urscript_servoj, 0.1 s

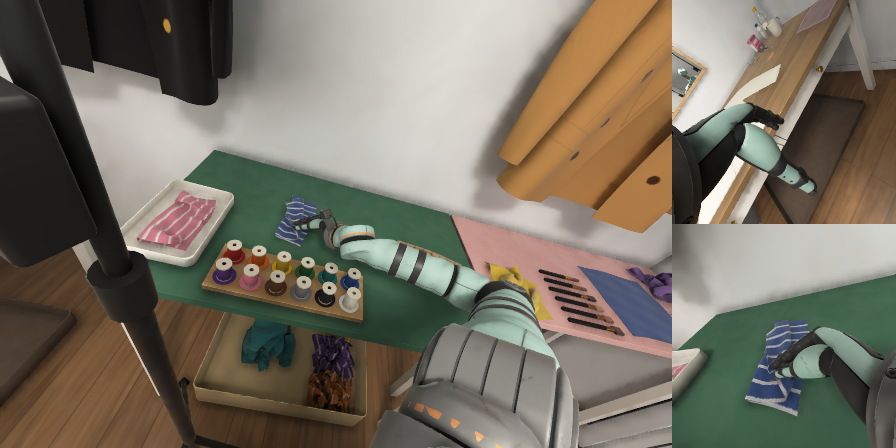R joints -13 64 15 114 29 -43 144, 504 -509 31, 77 36 -53, 34 -93 -15, 0, tips 9 38 105, 18 45 106, 3 50 105. L joints 90 63 -55 95 87 -97 90, 666 220 168, 0 0 -100, -99 -16 0, 81, tips 13 10 103, 18 -89 104, 3 -89 105. Torso joints 112. Base. Head -55 30. Camera 211 -75 499, 31 -71 -63, -78 -57 26
servoj([-0.2203, 1.1243, 0.2642, 1.9900, 0.5140, -0.7512, 2.5100]) # right
rq_move(255) # right
set_thumb([0.009, 0.038, 0.105]) # right
set_index([0.018, 0.045, 0.106]) # right
set_middle([0.003, 0.050, 0.105]) # right
servoj([1.5731, 1.0993, -0.9678, 1.6509, 1.5257, -1.6956, 1.5710]) # left
rq_move(0) # left
set_thumb([0.013, 0.010, 0.103]) # left
set_index([0.018, -0.089, 0.104]) # left
set_middle([0.003, -0.089, 0.105]) # left
set_torso([0.112])
set_base([0.000, 0.000, 0.0000])
set_head([-0.9609, 0.5225])

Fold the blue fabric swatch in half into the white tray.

servoj([-0.2596, 1.1309, 0.2868, 1.9929, 0.5262, -0.7138, 2.4961]) # right
set_thumb([0.015, 0.062, 0.094]) # right
set_index([0.016, 0.027, 0.098]) # right
set_middle([0.004, 0.044, 0.103]) # right
set_base([0.000, 0.000, 0.0003])
